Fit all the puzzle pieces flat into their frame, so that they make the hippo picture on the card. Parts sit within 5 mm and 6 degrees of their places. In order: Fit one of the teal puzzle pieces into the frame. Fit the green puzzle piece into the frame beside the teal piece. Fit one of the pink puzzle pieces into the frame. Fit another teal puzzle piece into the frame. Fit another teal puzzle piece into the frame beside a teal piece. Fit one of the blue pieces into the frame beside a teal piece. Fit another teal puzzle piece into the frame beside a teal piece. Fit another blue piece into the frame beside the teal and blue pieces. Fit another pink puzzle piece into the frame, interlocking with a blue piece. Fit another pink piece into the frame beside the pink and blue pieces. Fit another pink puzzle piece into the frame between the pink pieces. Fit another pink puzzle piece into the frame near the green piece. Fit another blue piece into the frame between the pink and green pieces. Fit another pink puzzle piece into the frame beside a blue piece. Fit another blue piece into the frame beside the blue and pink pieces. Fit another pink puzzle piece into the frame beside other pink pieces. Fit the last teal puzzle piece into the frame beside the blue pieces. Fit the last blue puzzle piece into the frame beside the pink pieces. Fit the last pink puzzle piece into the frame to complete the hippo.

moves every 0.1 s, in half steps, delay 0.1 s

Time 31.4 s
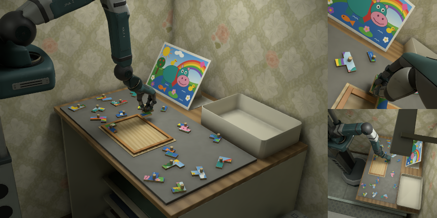C527 R479695630494599512589500545004t514537625i521556626m504556626e448556599

R398504460500494502500
R402510463500492502500
R426520472500494502500
R466532489
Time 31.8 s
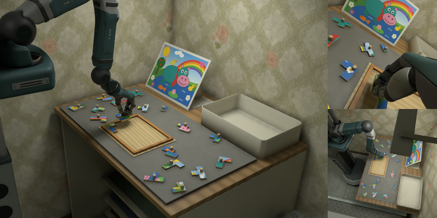C527 R457696621493599512586501550003t514537625i521556626m504556626e445556603

R492530498
hold
hold
hold
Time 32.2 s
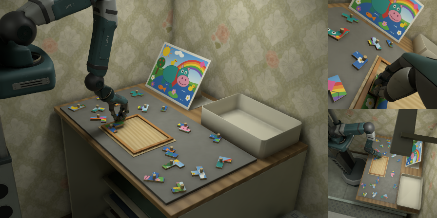C527 R453701619492599511586501551003t514537625i521556626m504556626e446562605

R500500500
hold
R500502498
R501502496502502500500
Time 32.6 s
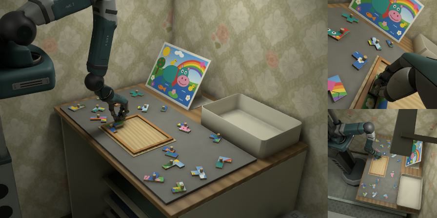C527 R453701619492599511586501551003t514537625i521556626m504556626e446562605

R500504498
R500508500502502500500t501505499i500497499
R502510500
R500512500
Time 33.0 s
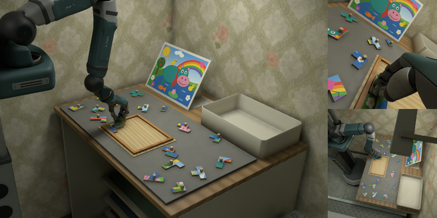C527 R453702619492599513587501550004t514537625i521556626m504556626e446563605

R498510500
R498508502500498500500
R496504501
R494500501500498500500
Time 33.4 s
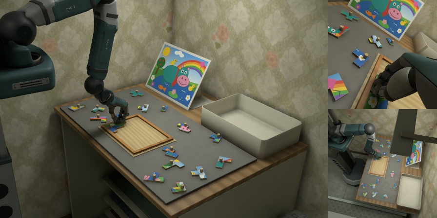C527 R453704619492599513586501550004t515537625i522556626m504555626e446566606

R496502501
hold
hold
R500500500
